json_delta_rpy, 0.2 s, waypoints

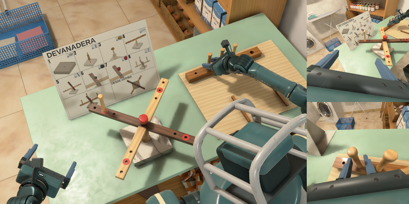R 672 -252 72, 74 27 -62, 35 -94 0, 34. L 359 439 335, 76 -44 -48, -63 -69 -36, 110. Base. Camera -190 323 1291, 53 -19 -83, -39 -92 -4

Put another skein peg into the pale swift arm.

{"right": {"position": {"x": 2.0, "y": 0.9, "z": -2.0}, "grip": 0.28}, "left": {"position": {"x": -0.1, "y": -0.1, "z": 0.1}}, "base": {"forward": -0.2, "left": -0.2, "turn_left": 0.0}}
